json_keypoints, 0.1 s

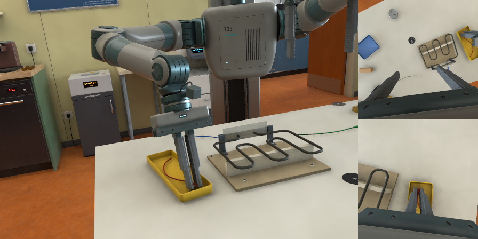R 784 -259 22, 30 11 -95, 35 -94 0, 9. L 655 74 274, 0 0 -100, 0 -100 0, 128. Camera 1396 -265 367, -95 -2 -30, 1 100 -9
{"right": {"points": [748.4, -272.1, 135.4, 779.4, -245.2, 21.7, 789.5, -272.3, 21.7]}, "left": {"points": [655.8, 74.1, 393.6, 655.6, 0.3, 273.5, 655.4, 148.3, 273.8]}}

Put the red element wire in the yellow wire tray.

{"right": {"points": [748.6, -272.1, 134.0, 781.2, -249.3, 20.3, 788.2, -268.1, 20.3]}, "left": {"points": [655.8, 74.3, 393.5, 655.7, 0.4, 273.5, 655.5, 148.4, 273.6]}}
